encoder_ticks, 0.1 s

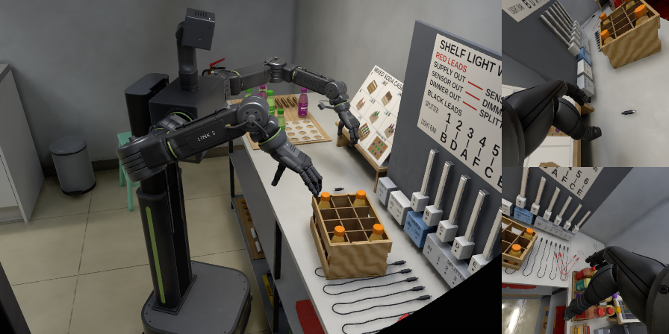R joints 154 72 -128 89 98 -78 14, 500 -443 1251, 0 0 -100, 100 -1 0, 81, tips 13 -10 103, 18 89 104, 3 90 105, -11 90 102, -24 88 86. L joints 91 62 -95 91 99 -50 -15, 577 285 1006, -1 1 -100, -77 64 1, 50, tips 13 -8 105, 20 -71 106, 5 -71 106, -9 -33 56, -18 -33 50. Torso joints 745. Base. Camera 628 -1257 1806, -24 82 -52, 96 27 -1
3799,2866,595,3063,3166,1158,2210,81,13,-10,103,18,89,104,3,90,105,-11,90,102,-24,88,86,3087,2758,964,3082,3178,1479,1877,50,13,-8,105,20,-71,106,5,-71,106,-9,-33,56,-18,-33,50,745,0,0,2048

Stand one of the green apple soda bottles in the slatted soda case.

3800,2867,595,3065,3165,1157,2210,81,13,-10,103,18,89,104,3,90,105,-11,90,102,-24,88,86,3087,2759,964,3084,3178,1479,1878,50,13,-8,105,20,-71,106,5,-70,106,-9,-34,55,-18,-33,49,745,-32,54,2104
